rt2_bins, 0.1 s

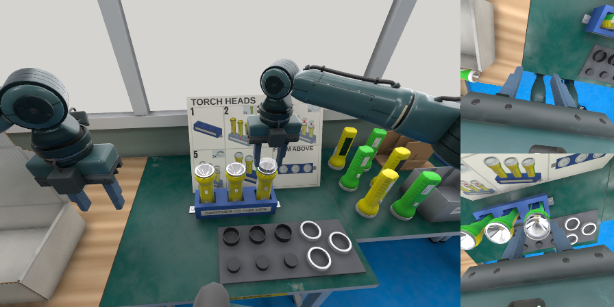R 509 -129 187, 0 0 -100, 1 -100 0, 46. L 379 216 221, 0 0 -100, -1 -100 0, 52. Base. Head -4 40. Camera 114 -6 550, 76 -5 -64, -7 -100 0

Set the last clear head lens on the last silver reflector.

0 128 128 126 128 128 128 153 128 128 128 128 128 128 135 128 128 128 128 128
